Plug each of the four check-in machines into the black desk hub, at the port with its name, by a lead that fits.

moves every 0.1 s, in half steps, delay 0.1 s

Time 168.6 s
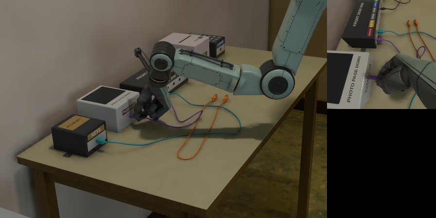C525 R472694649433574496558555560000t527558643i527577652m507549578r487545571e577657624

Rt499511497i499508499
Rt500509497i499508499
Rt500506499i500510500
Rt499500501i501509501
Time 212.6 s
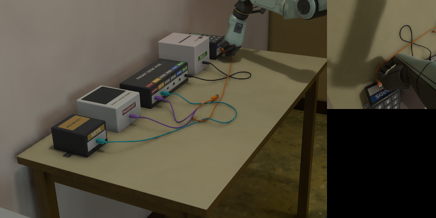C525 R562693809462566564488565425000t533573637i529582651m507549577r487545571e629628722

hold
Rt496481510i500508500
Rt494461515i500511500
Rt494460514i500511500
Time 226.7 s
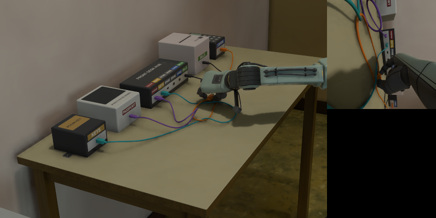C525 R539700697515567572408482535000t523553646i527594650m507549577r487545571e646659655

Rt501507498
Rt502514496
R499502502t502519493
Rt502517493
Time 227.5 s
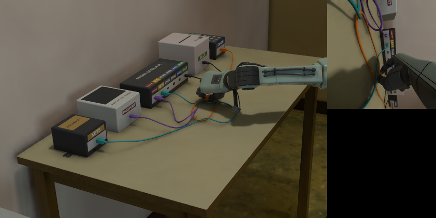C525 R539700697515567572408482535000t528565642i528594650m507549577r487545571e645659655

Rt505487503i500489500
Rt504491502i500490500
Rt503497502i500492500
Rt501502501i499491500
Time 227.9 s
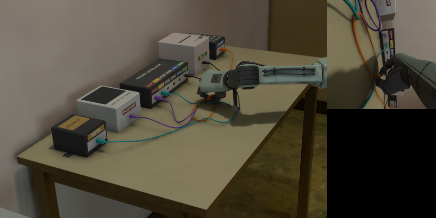C525 R538700697514567573408482535000t528556643i528584650m507549577r487545571e645659655

Rt501507501i499491500
Rt501509500i499489499
Rt500511498i499487497
Rt501515494i500487497
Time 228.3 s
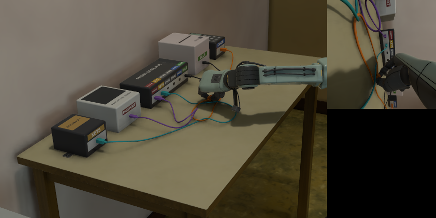C525 R538700697514567572408482535000t526559646i527584652m507549577r487545571e645659655

Rt501516491i500489497
Ri501489497
Rt501515492
Ri501486497
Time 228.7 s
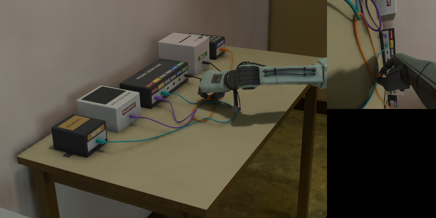C525 R539700697515567572408482535000t525563644i528587651m507549577r487545571e645659655

R501498502501500498500
R497474503502496493500
R492452507502492487500
R486454510504488478500
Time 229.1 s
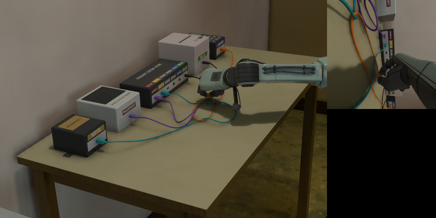C525 R538696698515566573407485533000t525563644i529587652m507549577r487545571e645659655

R485470513507484473500
R483482513508482471500
R483490513508482471500
R485494513508482471500
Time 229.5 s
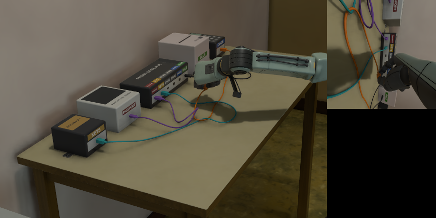C525 R535690701519559579402504521000t524564644i529587652m507549577r487545571e641658656

R485496513508480471500
R487496512508480471500
R489494512506482471500
R489494512506482471500
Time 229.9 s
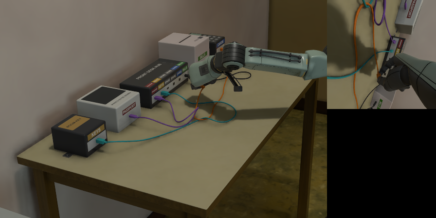C525 R532688704519549585404526507000t524564644i529587652m507549577r487545571e635656657

R491494513506480471500
R491492513506480471500
R491494511506480471500
R491492511504480472500
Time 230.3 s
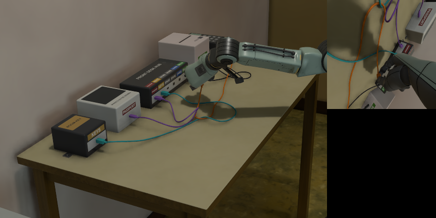C525 R529686707516540590413550493000t524564644i529587652m507549577r487545571e630654658

R491492513504480472500
R490492515504480472500
R488492516504480470500
R488494516504480470500
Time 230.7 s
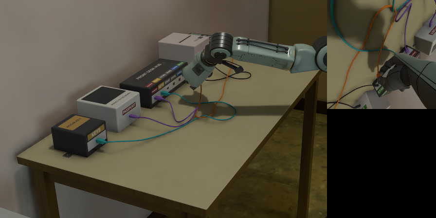C525 R527684710510535593427566484000t524564644i529587652m507549577r487545571e626652659

R486494517504480472500
R489496518504480472500
R490496517504478472500
R494500514504478472500
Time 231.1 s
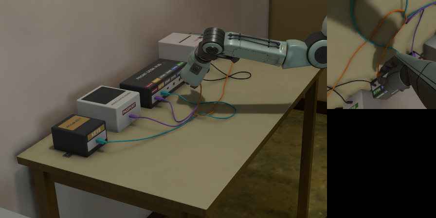C525 R524683714501529596450583475000t524564644i529587652m507549577r487545571e619648661

R495502512505478474500
R497504511503478474500
R499508511502478472500
R498510509504478472500
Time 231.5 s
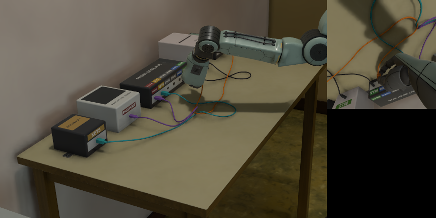C525 R523684717490528596473592471000t524564644i529587652m507549577r487545571e617647663

R498512507504478472500
R496516507504478472500
R492520509505478474500
R483526513503480476500
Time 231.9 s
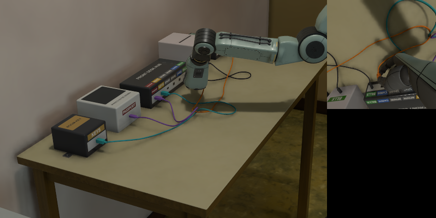C525 R522687718481528594496596471000t524564644i529587652m507549577r487545571e614645663

R476528517502484479500
R475526515500490487500
R481518512499494496500
hold
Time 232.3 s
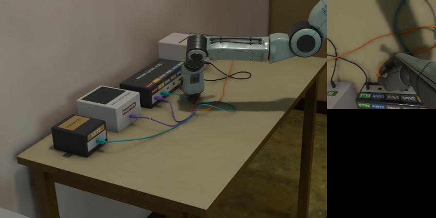C525 R516693722475529592511596473000t524564644i529587652m507549577r487545571e607640665

hold
R500500500500500500500
hold
hold
